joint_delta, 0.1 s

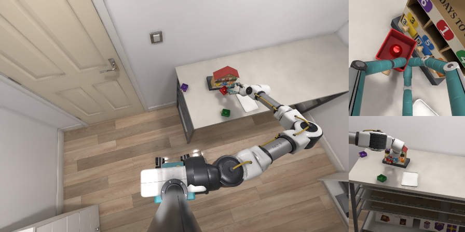R joints 84 77 -111 91 109 -28 59, 615 -495 108, 53 32 -78, 51 -86 -1, 0, tips 0 -7 199, 5 4 199, -4 4 199. Torso joints 505. Base. Camera 31 -18 1154, 36 -3 -93, -9 -100 -1

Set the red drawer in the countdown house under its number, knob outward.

R513519475537415542623517t500518493i480487490m517487491 B500500500
